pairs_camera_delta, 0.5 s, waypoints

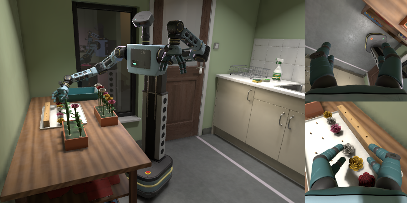R -744 -13 1642, -10 77 -63, -99 -6 8, 56, tips 19 -36 131, 19 36 131, -19 36 131, -19 -36 131. L 109 -172 1135, -3 96 29, -82 -19 54, 112, tips 19 66 131, 19 -66 131, -19 -66 131, -19 66 131. Base. Camera 578, 3 -96 -29

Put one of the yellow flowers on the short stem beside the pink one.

R: position x=+0 y=+36 z=+10 rotation rx=+0.5 ry=+0.1 rz=-0.5 grip=+1 thumb thumb_x=+0 thumb_y=+0 thumb_z=+0 index index_x=+0 index_y=+0 index_z=+0 middle middle_x=+0 middle_y=+0 middle_z=+0 ring ring_x=+0 ring_y=-1 ring_z=+0 | L: position x=+0 y=+0 z=+0 | base forward=+0 left=+0 turn_left=+0.0
